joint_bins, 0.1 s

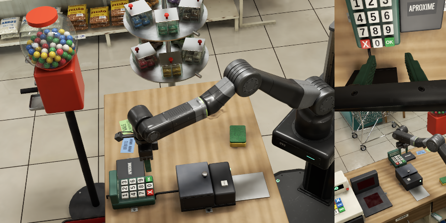R joints 23 61 31 0 88 22, 691 -341 137, 0 0 -100, -71 -71 0, 51. Torso joints 491. Camera 1533 594 1568, -52 -50 -69, -63 77 -8

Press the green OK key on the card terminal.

128 125 126 128 133 128 186 128
